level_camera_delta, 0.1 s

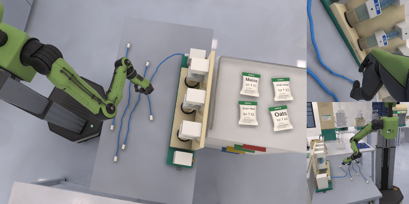R -64 1451 385, 1 83 -56, 97 -15 -20, 15, tips 17 26 107, 17 67 107, 6 44 74, -10 40 66. Base. Camera 1533, -1 97 22, 100 1 0

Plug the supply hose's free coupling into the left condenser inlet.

R501500500500500500499t500500500i500500500m500500499r500500500 B500500500
